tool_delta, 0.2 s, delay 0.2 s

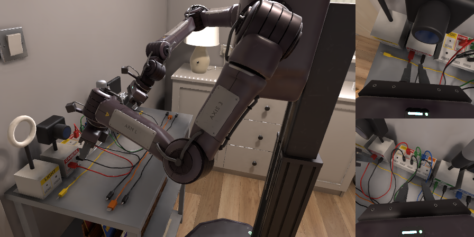R -201 428 885, -61 79 -9, -25 -8 97, 35. L -283 484 675, -42 91 1, 3 0 100, 18. Base. Camera 567, 2 45 89, 100 -5 0

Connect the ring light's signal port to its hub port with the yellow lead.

R432591477502468471517 L499467507519500460500 B500500500
